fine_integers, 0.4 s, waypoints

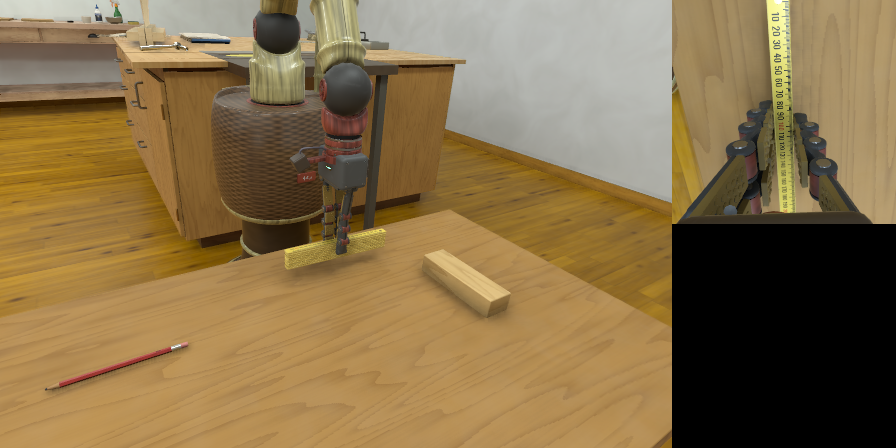R 603 -176 60, 1 -1 -100, 99 -11 1, 15. Camera 1150 -585 441, -72 53 -45, 57 82 4
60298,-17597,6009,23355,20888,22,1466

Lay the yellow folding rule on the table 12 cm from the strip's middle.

65064,-16564,7348,27371,15383,86,799
